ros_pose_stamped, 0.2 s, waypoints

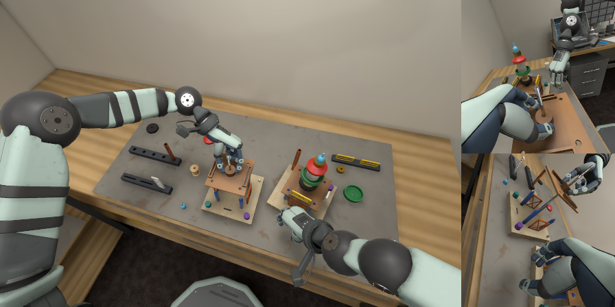R 390 -144 93, 0 0 -100, 71 71 0, 32, tips 13 17 105, 20 62 105, 5 62 105, -8 34 55. L 471 37 183, -56 -17 -81, -31 95 2, 13, tips 13 -22 105, 13 -57 105, 5 -38 53, -8 -36 47. Base. Camera 219 -87 675, 50 23 -83, 32 -94 -7
right_pose: {position: {x: 0.3900, y: -0.1440, z: 0.0925}, orientation: {x: -0.384, y: -0.923, z: 0.000, w: 0.000}}
right_gripper: {position: 0.0320}
right_thumb: {thumb_x: 0.0129, thumb_y: 0.0171, thumb_z: 0.1048}
right_index: {index_x: 0.0201, index_y: 0.0617, index_z: 0.1051}
right_middle: {middle_x: 0.0052, middle_y: 0.0616, middle_z: 0.1050}
right_ring: {ring_x: -0.0083, ring_y: 0.0336, ring_z: 0.0553}
left_pose: {position: {x: 0.4706, y: 0.0375, z: 0.1829}, orientation: {x: 0.152, y: -0.939, z: 0.041, w: 0.305}}
left_gripper: {position: 0.0130}
left_thumb: {thumb_x: 0.0125, thumb_y: -0.0218, thumb_z: 0.1046}
left_index: {index_x: 0.0133, index_y: -0.0568, index_z: 0.1054}
left_middle: {middle_x: 0.0054, middle_y: -0.0379, middle_z: 0.0529}
left_ring: {ring_x: -0.0083, ring_y: -0.0363, ring_z: 0.0466}
base: {forward: 0.0000, left: 0.0000, turn_left: 0.000}

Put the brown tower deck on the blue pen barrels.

right_pose: {position: {x: 0.3900, y: -0.1437, z: 0.0926}, orientation: {x: -0.384, y: -0.923, z: 0.000, w: 0.000}}
right_thumb: {thumb_x: 0.0130, thumb_y: 0.0171, thumb_z: 0.1048}
right_index: {index_x: 0.0201, index_y: 0.0611, index_z: 0.1050}
right_middle: {middle_x: 0.0052, middle_y: 0.0617, middle_z: 0.1050}
right_ring: {ring_x: -0.0083, ring_y: 0.0336, ring_z: 0.0554}
left_pose: {position: {x: 0.4709, y: 0.0368, z: 0.1743}, orientation: {x: 0.152, y: -0.940, z: 0.041, w: 0.304}}
left_gripper: {position: 0.0000}
left_thumb: {thumb_x: 0.0136, thumb_y: -0.0333, thumb_z: 0.1017}
left_index: {index_x: 0.0141, index_y: -0.0449, index_z: 0.1023}
left_middle: {middle_x: 0.0054, middle_y: -0.0379, middle_z: 0.0528}
left_ring: {ring_x: -0.0083, ring_y: -0.0363, ring_z: 0.0465}
